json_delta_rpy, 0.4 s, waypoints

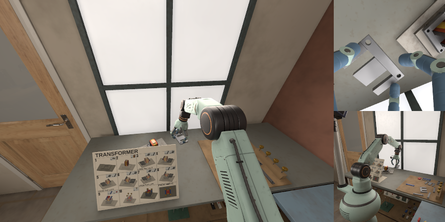R 616 47 150, -5 19 -98, 76 64 9, 69, tips 0 -55 147, 21 12 143, -36 33 146. Base. Camera 57 198 734, 84 -11 -53, -13 -99 0

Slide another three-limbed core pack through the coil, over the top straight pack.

{"arm": {"position": {"x": 20.8, "y": 149.7, "z": 20.4}, "rotation": {"roll": 0.4, "pitch": 0.2, "yaw": 4.2}, "grip": 0.38, "thumb": {"thumb_x": 0.0, "thumb_y": 16.9, "thumb_z": -1.0}, "index": {"index_x": -0.6, "index_y": -0.3, "index_z": -0.5}, "middle": {"middle_x": 14.7, "middle_y": -20.4, "middle_z": -4.2}}, "base": {"forward": 0.0, "left": 0.1, "turn_left": 0.0}}
